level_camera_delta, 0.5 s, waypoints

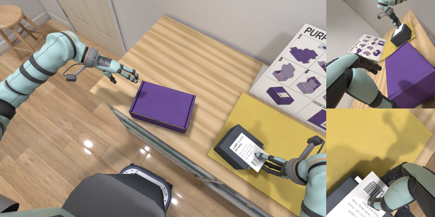R 334 551 41, -50 71 50, 50 71 -50, 20, tips 13 23 105, 18 56 105, 3 56 105. L -135 490 308, 34 94 -5, -93 34 13, 79, tips 13 7 104, 17 -84 106, 4 -85 105. Base. Camera 1440, 1 93 38, 100 -1 0

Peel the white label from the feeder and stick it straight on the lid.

R504492496500500500483t500509500i500490500m500491500 L500500500500500500501t500501500i500499500m500500500 B500500500
